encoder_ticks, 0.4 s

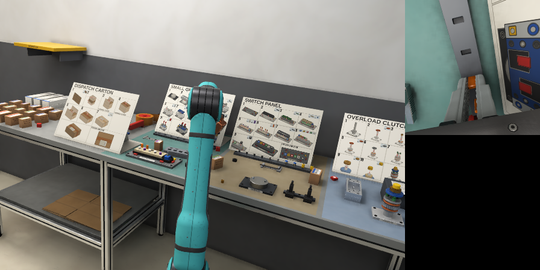R joints -26 14 90 0 75 111, 722 316 36, 0 0 -100, 100 8 0, 11. Base. Camera -716 -399 601, 85 43 -32, 48 -87 9
1757,2207,3077,2048,2905,3310,11,0,0,2048

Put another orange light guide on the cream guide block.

1757,2204,3056,2048,2930,3310,0,0,0,2048
